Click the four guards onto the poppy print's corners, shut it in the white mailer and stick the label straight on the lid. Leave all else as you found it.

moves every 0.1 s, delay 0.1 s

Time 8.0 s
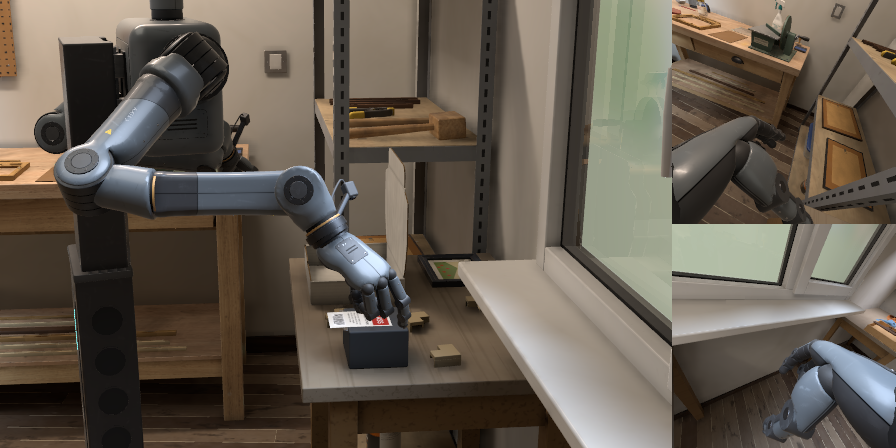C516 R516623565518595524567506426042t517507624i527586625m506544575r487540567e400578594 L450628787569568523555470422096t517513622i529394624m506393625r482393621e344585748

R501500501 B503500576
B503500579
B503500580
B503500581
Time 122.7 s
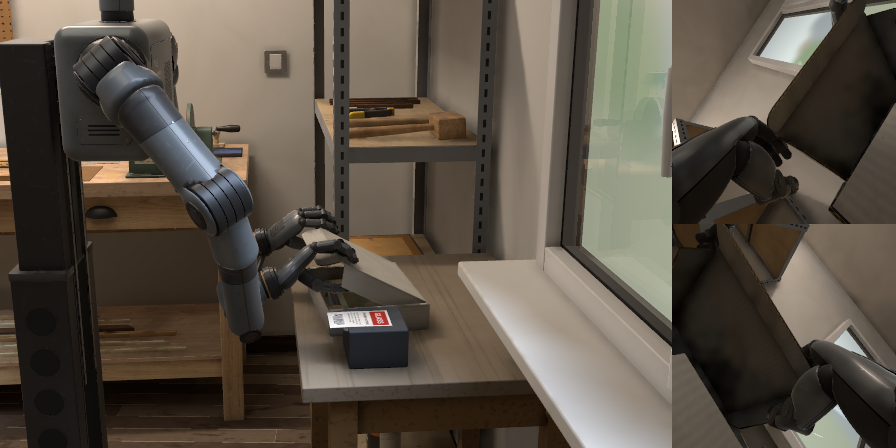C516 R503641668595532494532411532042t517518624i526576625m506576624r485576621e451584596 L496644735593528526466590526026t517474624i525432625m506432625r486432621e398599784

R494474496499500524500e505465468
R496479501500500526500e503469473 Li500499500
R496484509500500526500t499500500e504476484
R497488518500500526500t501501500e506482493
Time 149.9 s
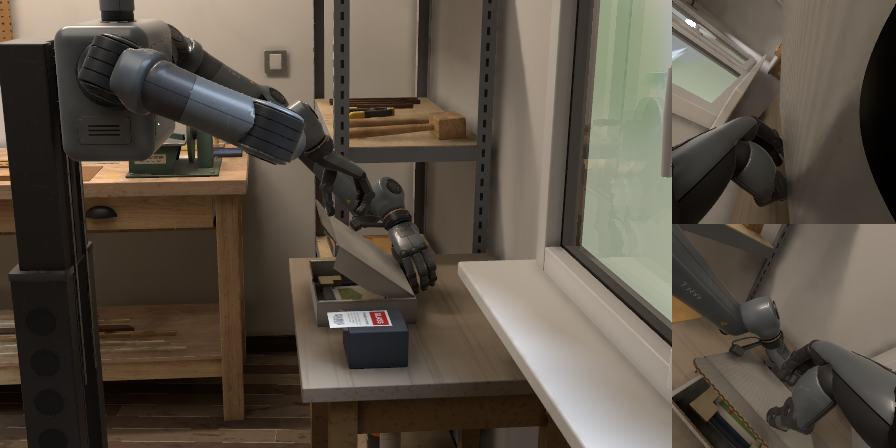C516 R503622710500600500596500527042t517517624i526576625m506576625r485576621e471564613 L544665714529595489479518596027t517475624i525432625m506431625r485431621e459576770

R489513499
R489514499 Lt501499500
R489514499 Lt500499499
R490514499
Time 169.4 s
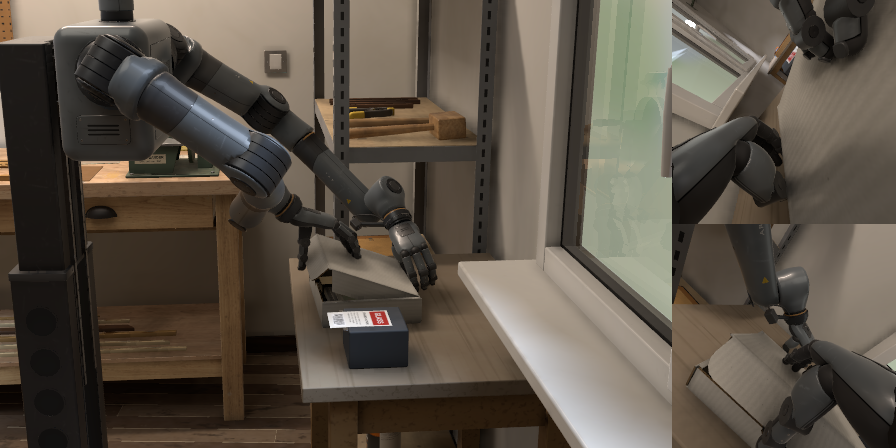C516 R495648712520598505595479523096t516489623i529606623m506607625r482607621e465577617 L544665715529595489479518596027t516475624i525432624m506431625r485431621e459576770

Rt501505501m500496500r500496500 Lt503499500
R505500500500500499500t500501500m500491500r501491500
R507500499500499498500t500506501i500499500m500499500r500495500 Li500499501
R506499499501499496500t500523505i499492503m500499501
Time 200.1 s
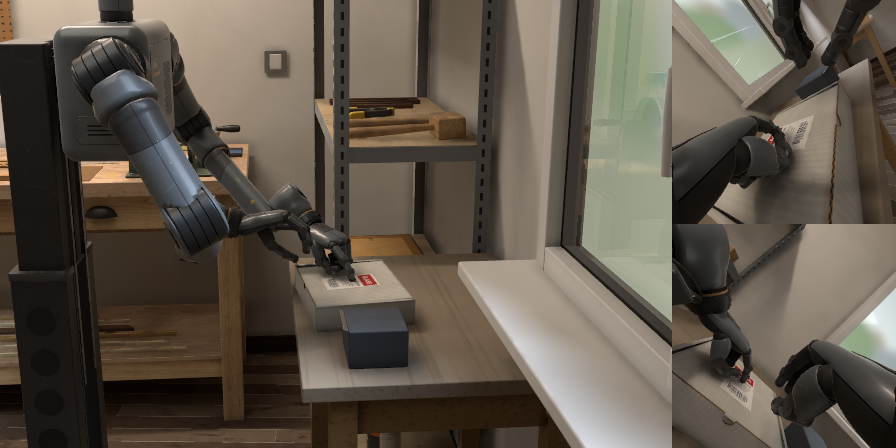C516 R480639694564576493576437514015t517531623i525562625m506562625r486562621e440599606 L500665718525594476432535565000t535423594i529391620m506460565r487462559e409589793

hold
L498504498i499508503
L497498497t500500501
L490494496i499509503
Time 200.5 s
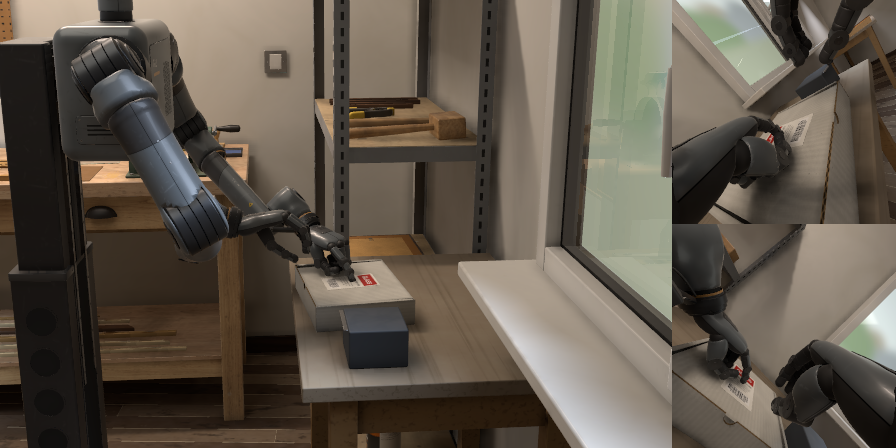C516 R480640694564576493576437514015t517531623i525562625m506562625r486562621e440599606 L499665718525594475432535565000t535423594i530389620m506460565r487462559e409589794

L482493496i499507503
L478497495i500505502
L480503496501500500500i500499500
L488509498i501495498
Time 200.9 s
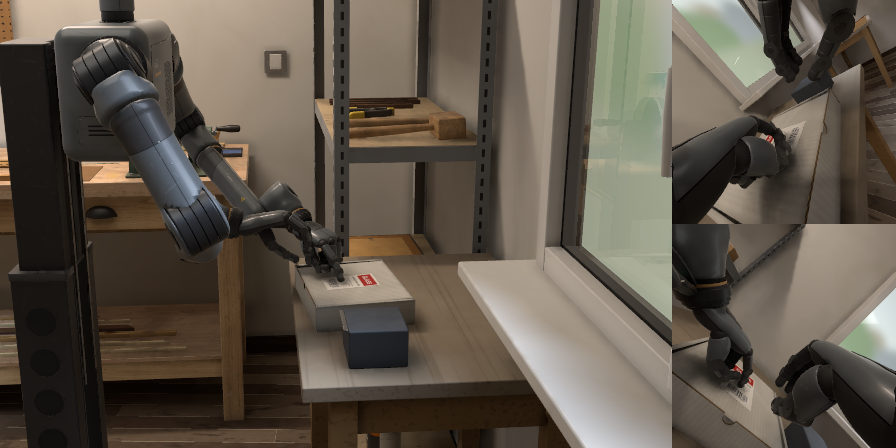C516 R480640694564576493576437514015t517531623i525562625m506562625r486562621e440599606 L492663716524594477432533566000t535423595i529397623m506460565r487462559e403588795

L496512499i501495498
L499510499i500497499
hold
hold
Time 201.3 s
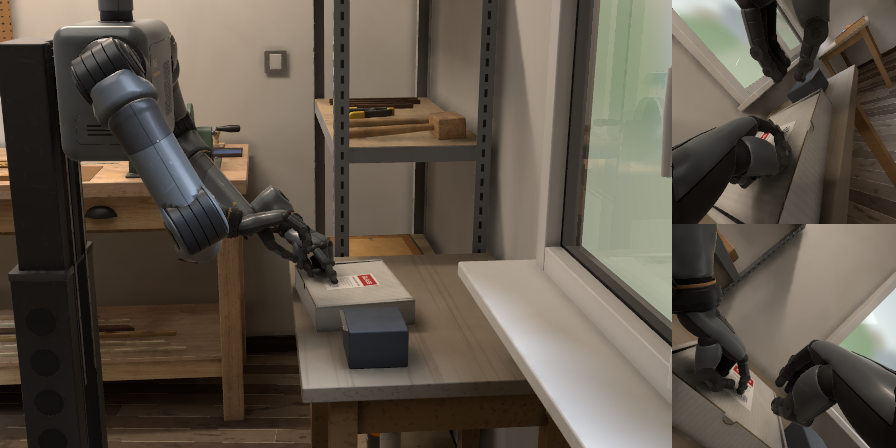C516 R480640694564576493576437514015t517531623i525562625m506562625r486562621e440599606 L490665717525594476432535565000t535423595i530388619m506460565r487462559e401590793

Li500504502
hold
Li500505502
L500504499
Li499506502
hold
L500503499i499506503
Li499506503
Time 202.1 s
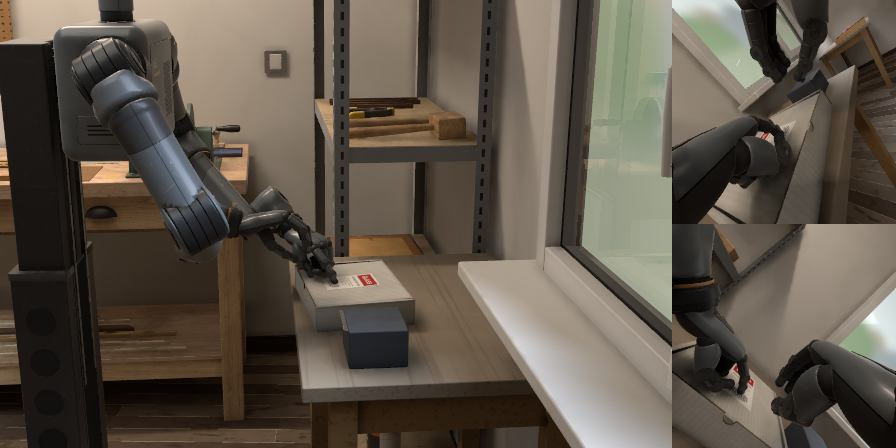C516 R480640694564576493576437514015t517531623i525562625m506562625r486562621e440599606 L490665716525594476433535565000t535423594i530388620m506460565r487462559e401590793

Li499507503
Li499506502
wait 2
R500491500t500494500i501506500m500506500r499506500 L500495499i499506502
R500481500t500489500i501511500m500512500r499510500 L500485499i499507502
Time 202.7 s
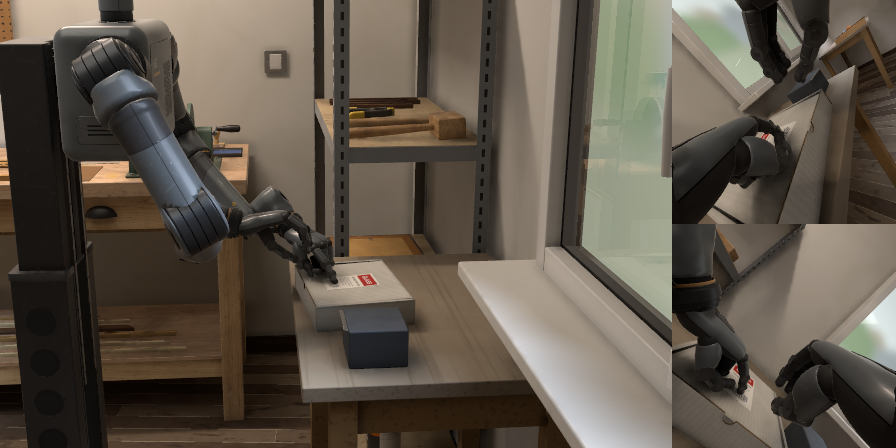C516 R480639694564576493576437514015t517531623i525562625m506562625r486562621e440599606 L490665716525594476432535565000t535423595i530389621m506460565r487462559e401589794

R501475497t500484500i501516500m500514500r499515500e506493494 L501476501
R502474493t500487500i501513500m500513500e507491490 L500470504i500497499
R504479482r499508500e504488481 L498467510i501495498
R505485473e501485472 L496466517
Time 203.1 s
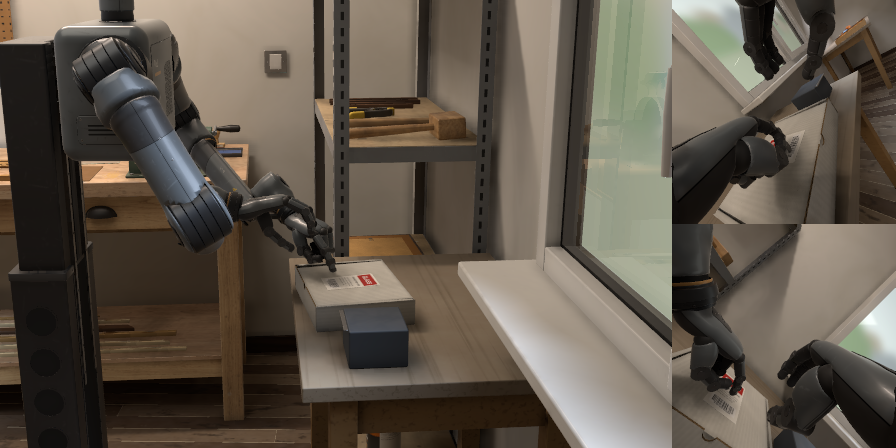C516 R480629691564576493576437514047t517515624i526579625m506578625r485577621e442595601 L490654718524594477432533566000t535423595i529394622m506460565r487462559e404579801

R505490474m500501500r500502500e500486475 L496466520
R504494481 L496468519i500499500
R502498491 L497476515
R500500498500500500500 L498483510
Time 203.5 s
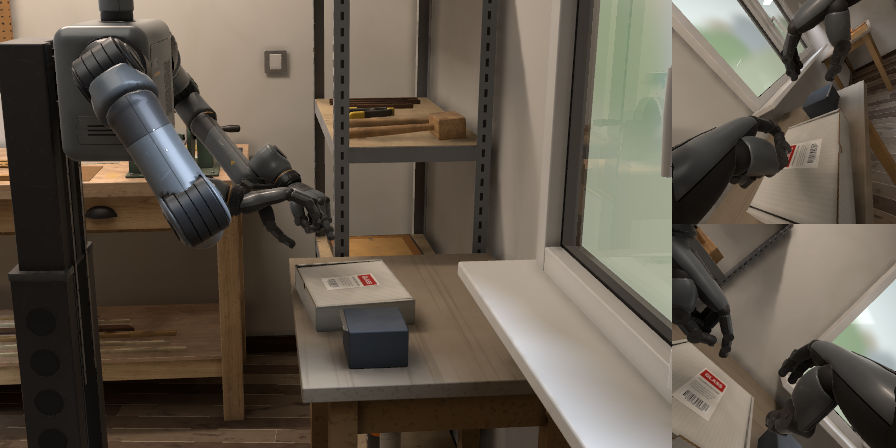C516 R482625681564576493576437514051t516513623i527580625m506580625r484580621e442590593 L488639726524594477432533566000t535423595i530390620m506460565r487462559e401565808

L499492506
hold
hold
hold
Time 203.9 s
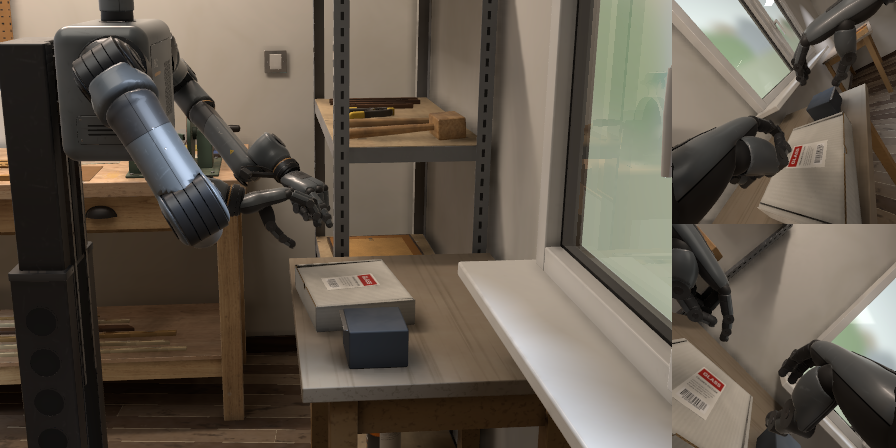C516 R482625681564576493576437514051t516513623i527580625m506580625r484580621e442590593 L488636728524594477432533565000t535423595i530390621m506460565r487462559e401563809

hold
L500499500
hold
R499500500
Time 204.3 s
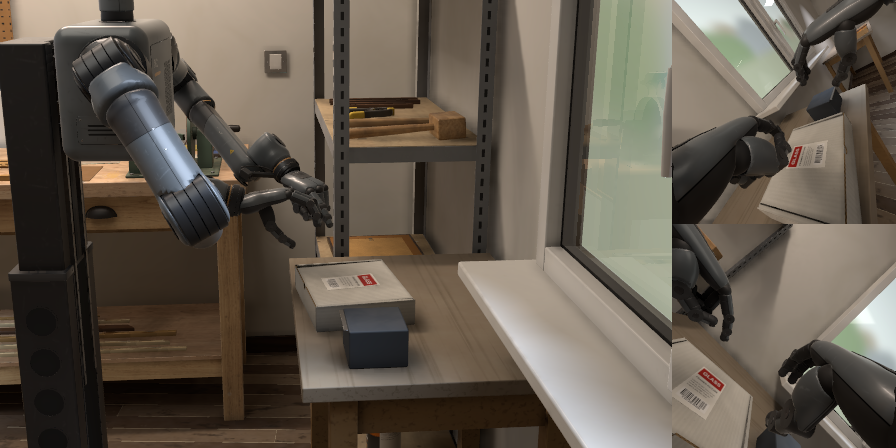C516 R482625681564576493576437514051t516513623i527580625m506580625r484580621e442591593 L488636728524594477432533565000t535423595i530390621m506460565r487462559e401562809

hold
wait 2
Lt500502502
Lt499516515i500501501m500502511r500502505
Lt493547530i500502502m500489540r501501527
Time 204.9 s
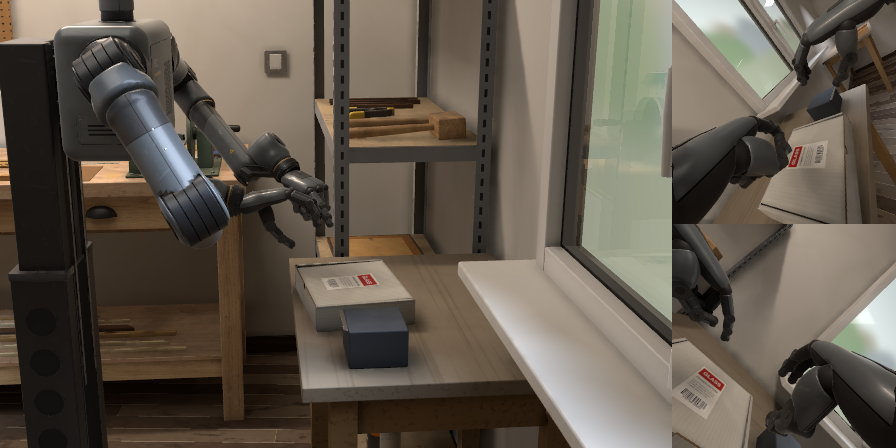C516 R482625681564576493576437514051t516513623i527580625m506580625r484580621e441591593 L488636728524594477432533565000t535426599i529390621m506461567r487463560e401562809

Lt488573527i499505503m500458556r499479554
Lt485570513i500503502m500435545r496443555
Lt487548499m500444520r494431533
Lt492524495r496456509
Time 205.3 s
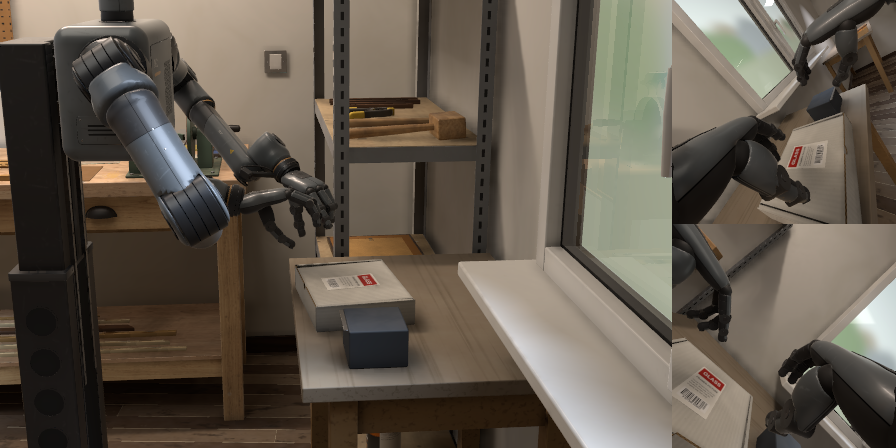C516 R482625681564576493576437514051t516513623i527580625m506580625r484580621e441591593 L488636728524594477432533565087t520503625i529393623m506404626r484416623e401562809

Lm500489499r498482498
Lr499491498
hold
Lm500499500
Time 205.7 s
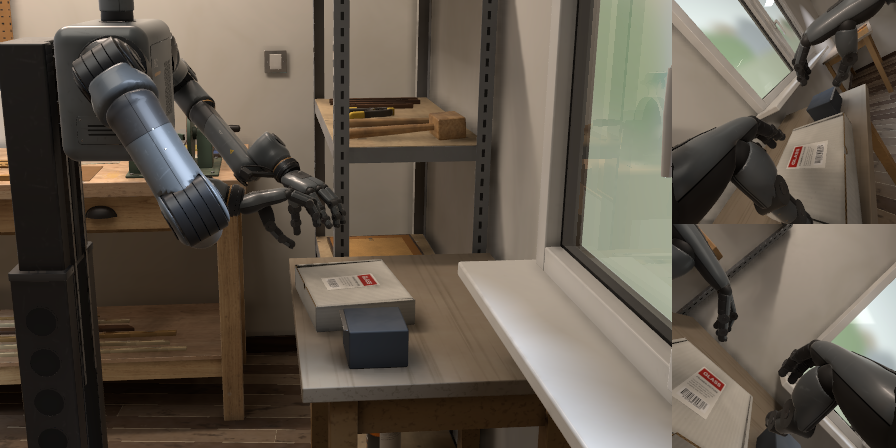C516 R482625681564576493576437514051t516513623i527580625m506580625r484580621e441591593 L488636728524594477432533565096t517513622i529393623m506394625r482394621e401562809

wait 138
Lt511496502i500496498m500498500
Lt540470501i501488494m500490498r499495498
Lt559439486i503473483m500475492r499488495
Lt547415465i504465474m500464483r497473485
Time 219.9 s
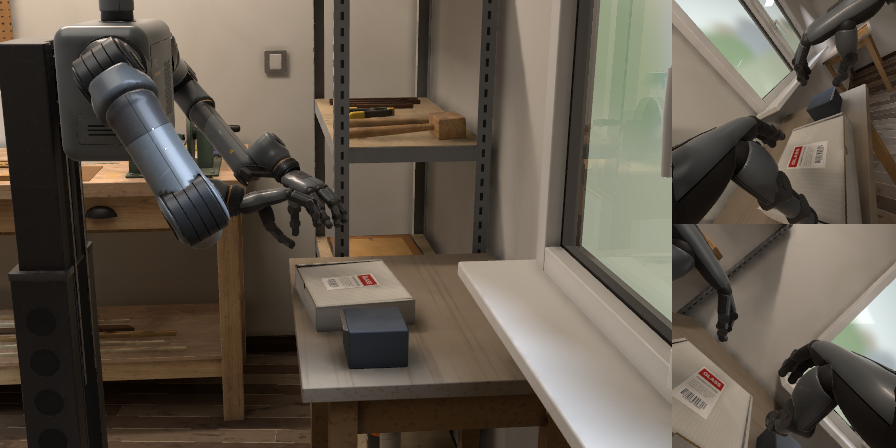C516 R482625681564576493576437514051t516513623i527580625m506580625r484580621e441591593 L488636728524594477432533565094t543498624i530389621m506387624r482390620e401562809

Lt506413453i503476481m500470483r497471481
Lt483440465m500481487r498482487
Lt479471483i500497496m500493494r499490491
Lt487492497m500503502
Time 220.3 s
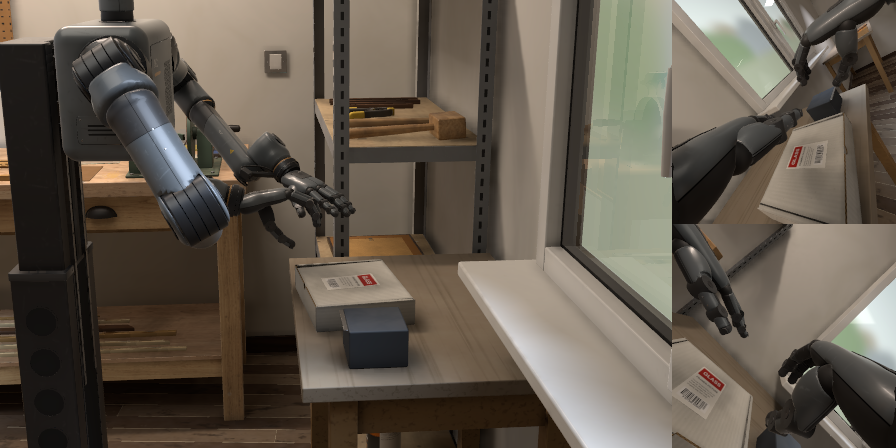C516 R482625681564576493576437514051t516513623i527580625m506580625r484580621e441591593 L488636728524594477432533565031t568403577i533361601m506350605r479361602e401562809

Lt492504508i499507506m500541520r501514510
Lt491513515i498519514m500592506r507569518
Lt484519517i498520514m500598466r509600485
Lt479518512i498518510m500564441r506582450
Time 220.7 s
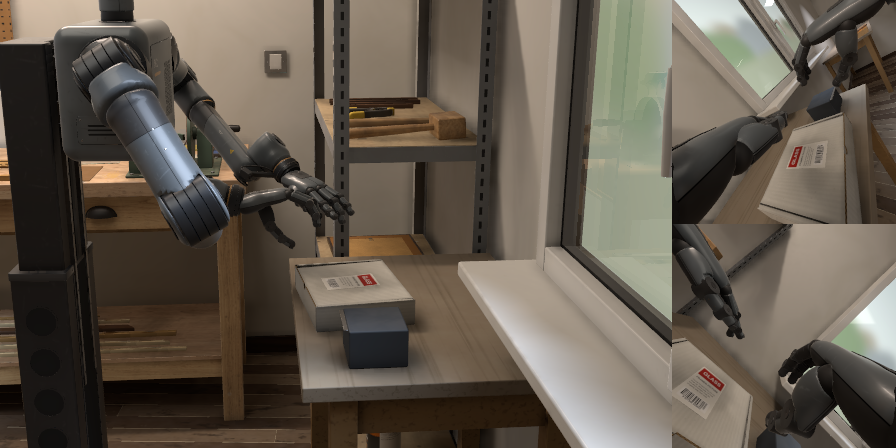C516 R482625681564576493576437514051t516513623i527580625m506580625r484580621e441591593 L488636728524594477432533565000t555407586i531376614m506420622r483403620e401562809

Lt483511505i499509504r502536443
Lt491505501i500505501
Lt497503501i500504500m500500494
L501501499t499501500i500497498m500500498
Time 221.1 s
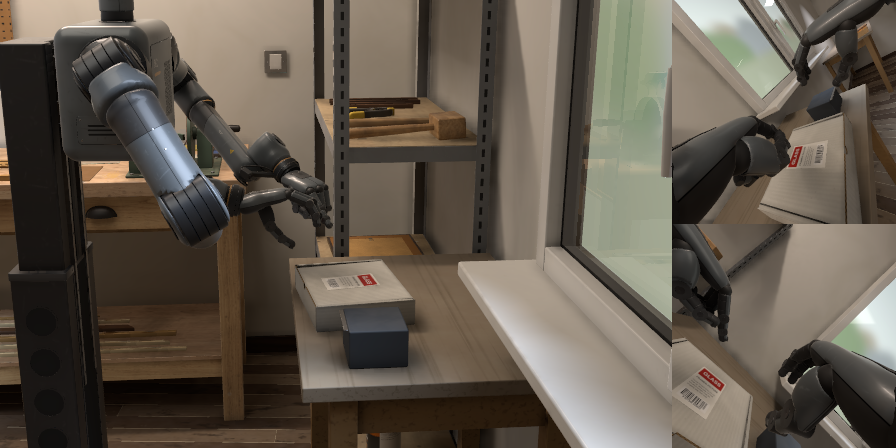C516 R482625681564576493576437514051t516513623i527580625m506580625r484580621e441591593 L488636728524594477432533565000t536421594i529394623m506460566r487463561e401562809

L508507497t499501501r500500499
L517515495t499500500
L527524492499501499500
R501500500 L534530489
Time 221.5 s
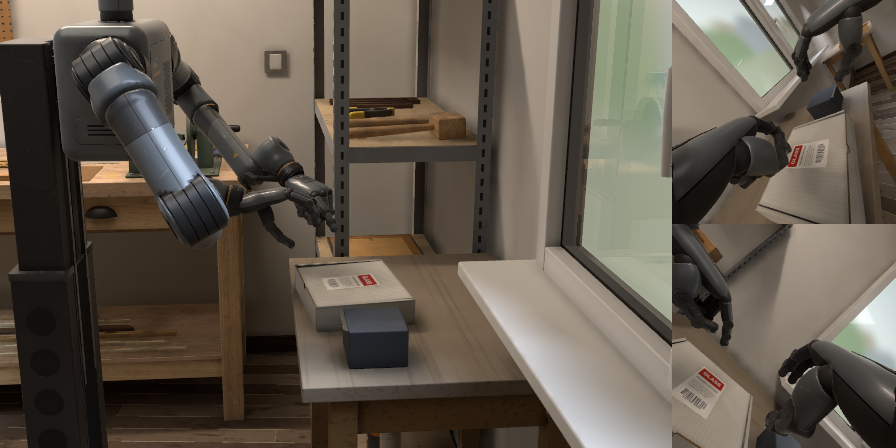C516 R482625681564576493576437514051t516513623i527580625m506580625r484580621e441591593 L491639727524594477432533565000t535423595i529391621m506460565r487463559e404566808

L536531488t501500500
L535530488499500499500
L525528491
L513525495
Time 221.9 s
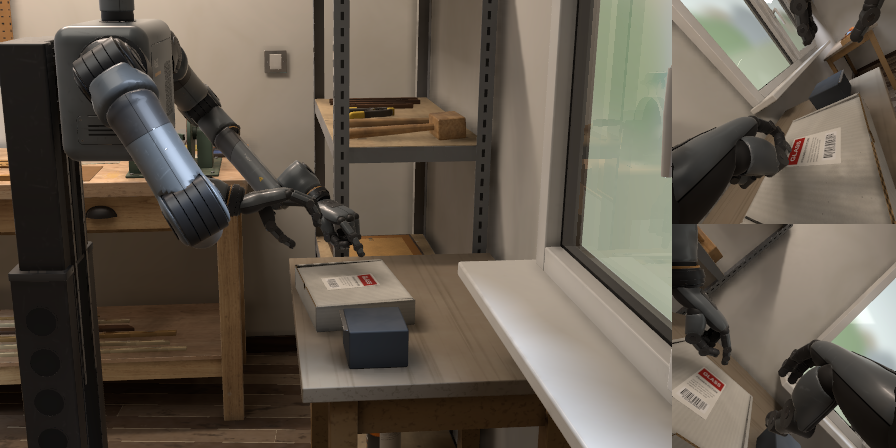C516 R482625681564576493576437514051t516513623i527580625m506580625r484580621e441591593 L508655721525594475433535566000t536423595i529390621m506460565r487463559e419582797

L505520499
L501517500
L500511500
hold
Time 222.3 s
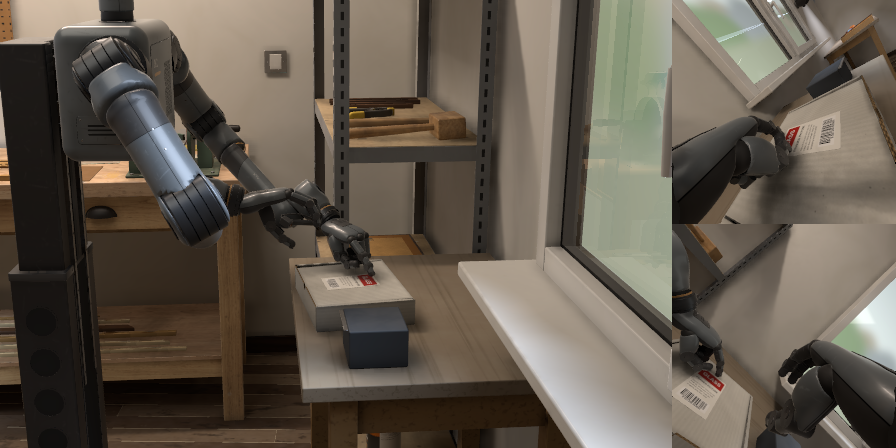C516 R482625681564576493576437514051t516513623i527580625m506580625r484580621e441591593 L511663720525593475433536566000t536423595i529390621m506460565r487463559e419587793

Li500499499
Li500499499
hold
L500501500i500501500
L500503500i500501500
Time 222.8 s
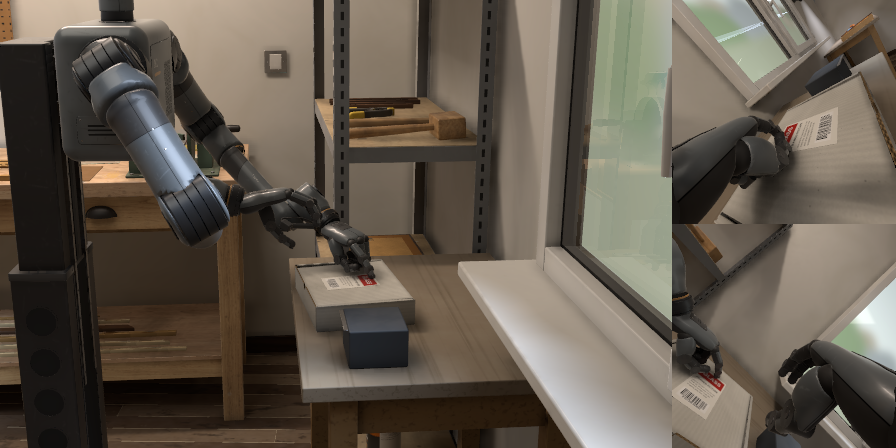C516 R482625681564576493576437514051t516513623i527580625m506580625r484580621e441591593 L511664720525593475433536565000t536423595i530390620m506460565r487463559e419587793

L500503500
L500503500i500501501
L500504500
hold
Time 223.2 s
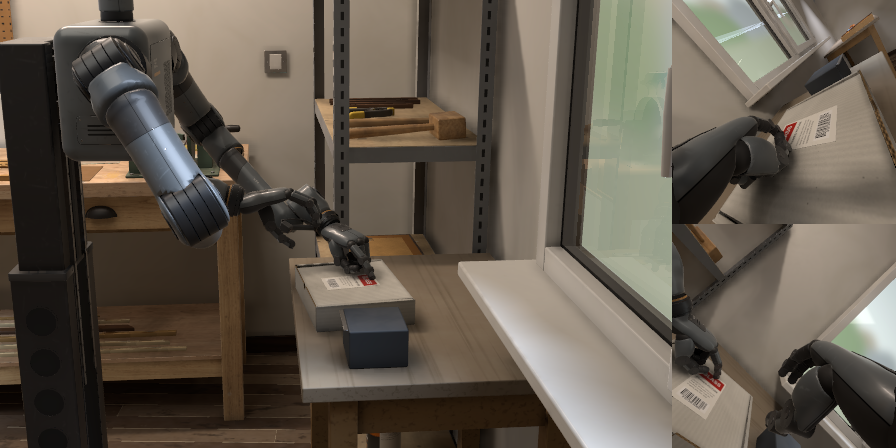C516 R482625681564576493576437514051t516513623i527580625m506580625r484580621e441591593 L511665720526593475434536565000t536423595i530388620m506460565r487463559e419588792

hold
L500503500i500503501
hold
Li500504501
hold
L500503500i500504502
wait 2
L500504500i500504502
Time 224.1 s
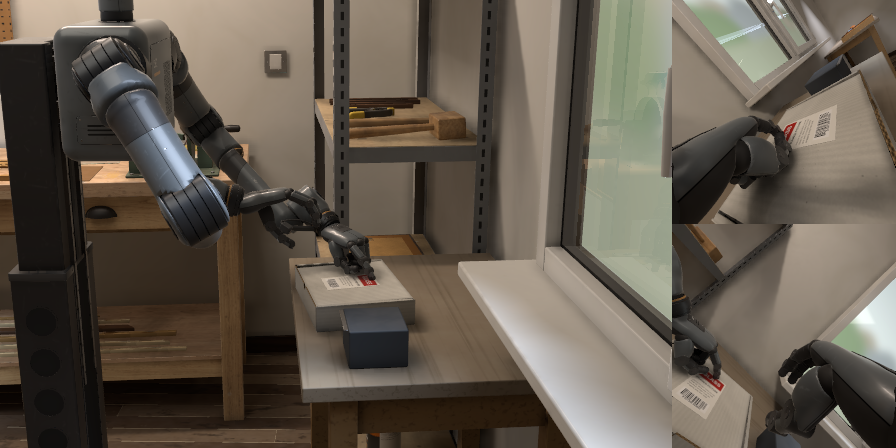C516 R482625681564576493576437514051t516513623i527580625m506580625r484580621e441591593 L511665720526593474434537565000t536423595i530389620m506460565r487463559e418588792

L500505500
hold
Li500505501
hold
hold
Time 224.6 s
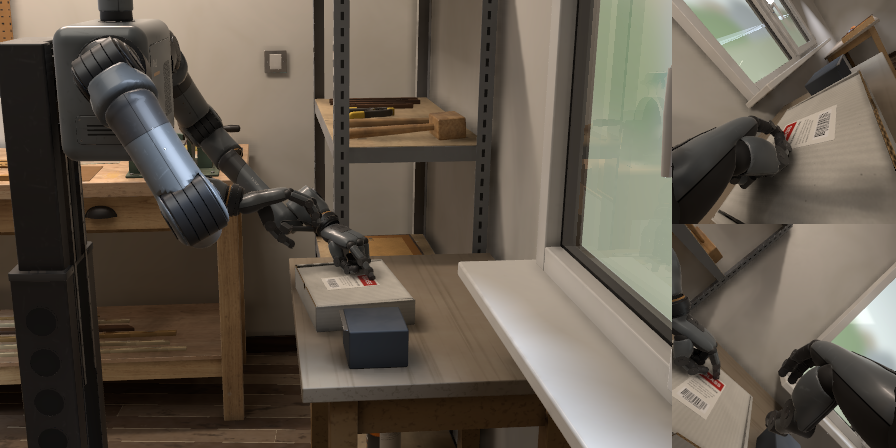C516 R482625681564576493576437514051t516513623i527580625m506580625r484580621e441591593 L511665720526593474434537565000t536423595i530389620m506460565r487463559e418589792

L500492500
L499479500i499506502
L499468504i500502501
L498463510i500498500
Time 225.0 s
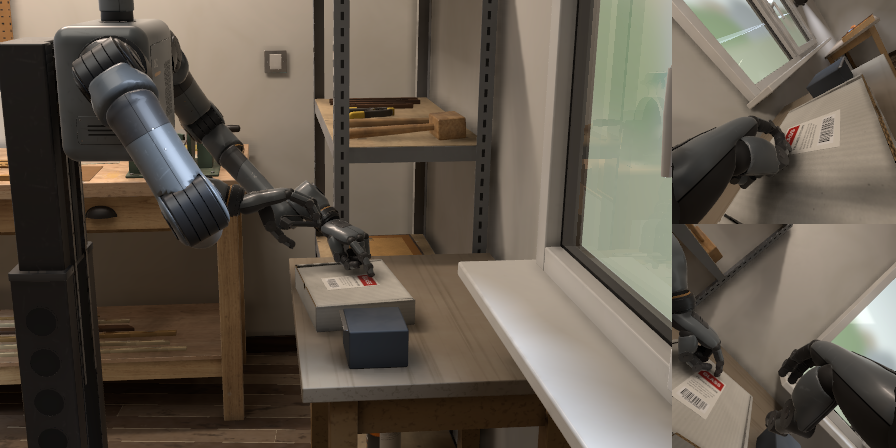C516 R482625681564576493576437514051t516513623i527580625m506580625r484580621e441591593 L511659720526593475433536565000t536423595i529394622m506460565r487463559e419583797

L496461518i500496499
L495463524
L495470522
L496479515
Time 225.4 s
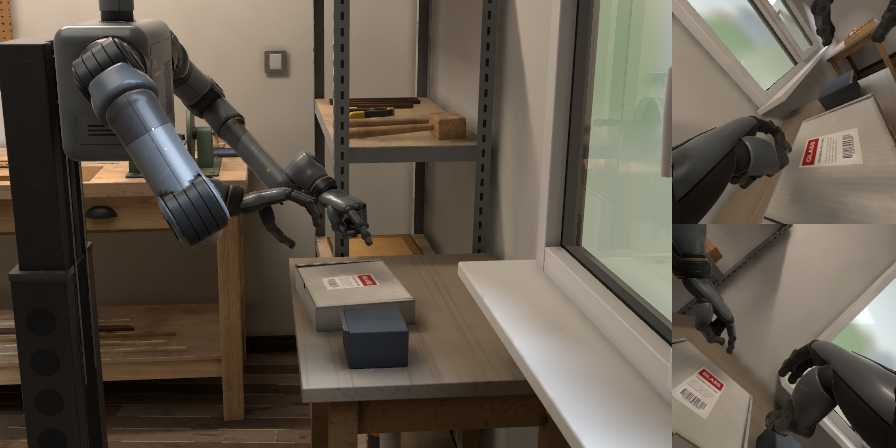C516 R482625681564576493576437514051t516513623i527580625m506580625r484580621e441591593 L509644728526593475433536565000t536423595i529390621m506460565r487463559e418571804

L499489507
L500496502
L500500500
hold
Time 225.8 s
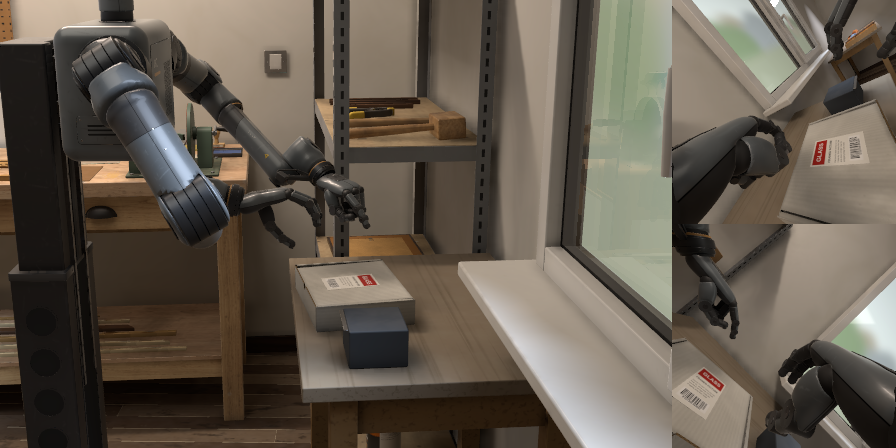C516 R482625681564576493576437514051t516513623i527580625m506580625r484580621e441591593 L508638732526593475433536565000t536423595i530390621m506460565r487463559e416564807

hold
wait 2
L500500501
hold
hold
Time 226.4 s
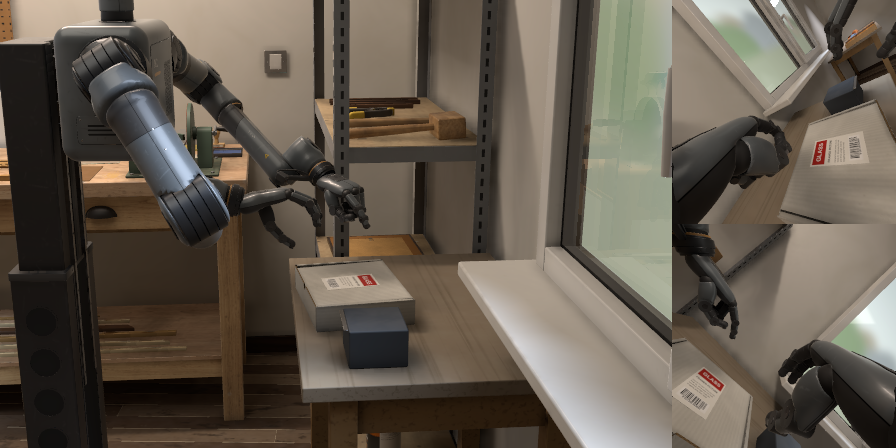C516 R482625681564576493576437514051t516513623i527580625m506580625r484580621e441591593 L508638732525593475433536565000t536423595i530390621m506460565r487463559e416564807

hold
Lt500502502
Lt498516516i500501501m500502512r500502505
Lt493542529i500502502m500489540r501501527
Lt489568527i500504503m500458556r499478554
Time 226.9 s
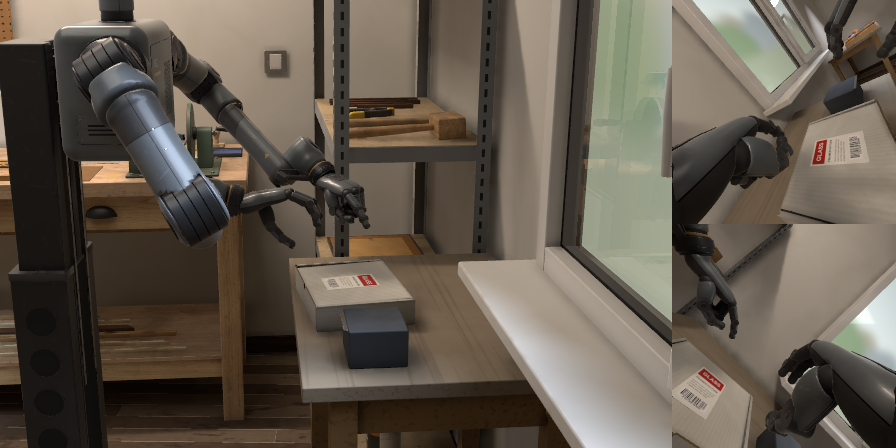C516 R482625681564576493576437514051t516513623i527580625m506580625r484580621e441591593 L508638732525593475433536565000t534438611i529390622m506462580r487466568e416564807

Lt486567514m500435545r496443555
Lt487552500m500445520r495437534
Lt491528495m500470502r496456509
Lm500489499r498481499
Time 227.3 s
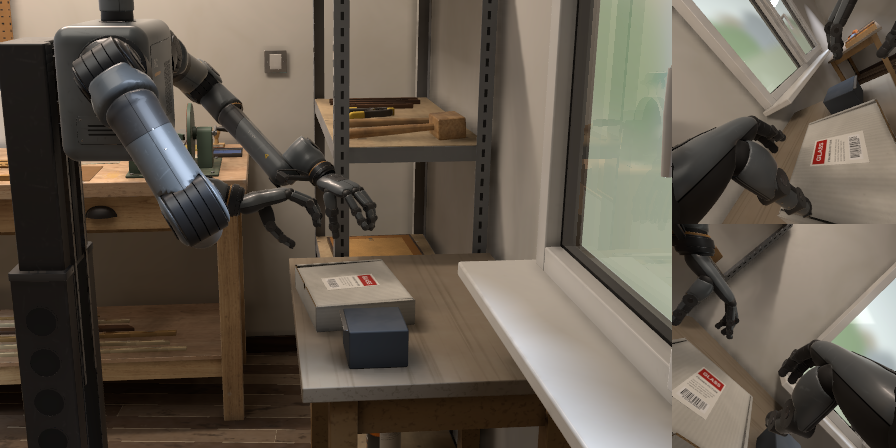C516 R482625681564576493576437514051t516513623i527580625m506580625r484580621e441591593 L508638732525593475433536565090t520505624i529395624m506400626r484410623e416564807

Lr499488498
hold
Lt500501500
hold
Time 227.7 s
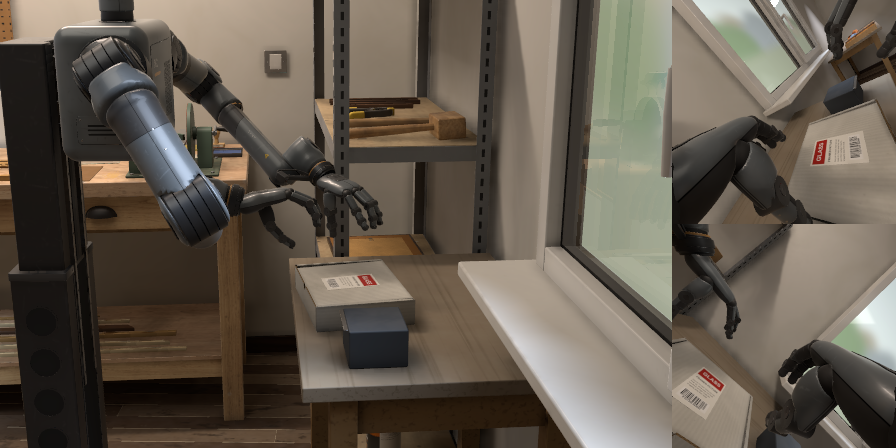C516 R482625681564576493576437514051t516513623i527580625m506580625r484580621e441591593 L508638732526593475433536565096t517512622i529396624m506393625r482394621e416564807

hold
hold
hold
hold
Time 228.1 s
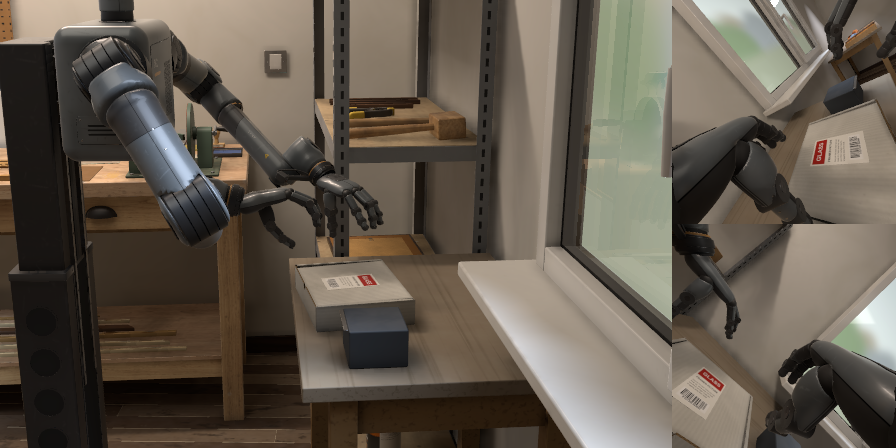C516 R482625681564576493576437514051t516513623i527580625m506580625r484580621e441591593 L508638732525593475433536565096t517513622i529396624m506393625r482393621e416564807

hold
hold
hold
hold
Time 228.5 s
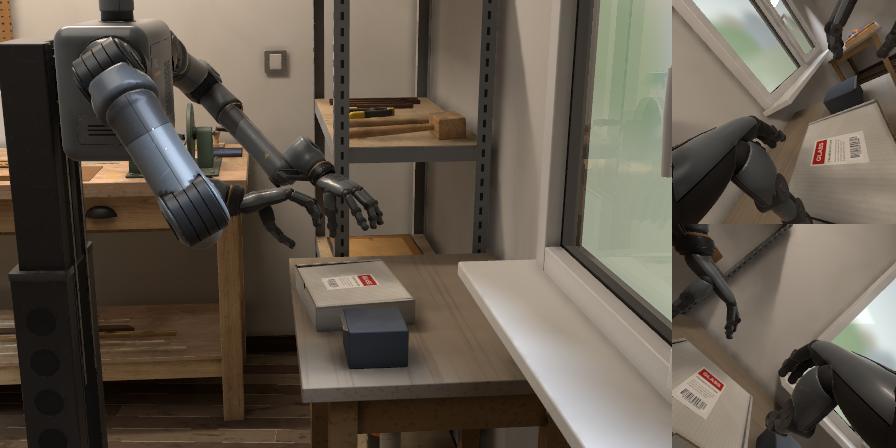C516 R482625681564576493576437514051t516513623i527580625m506580625r484580621e441591593 L508638732525593475433536565096t517513622i529396624m506393625r482393621e416564807

done
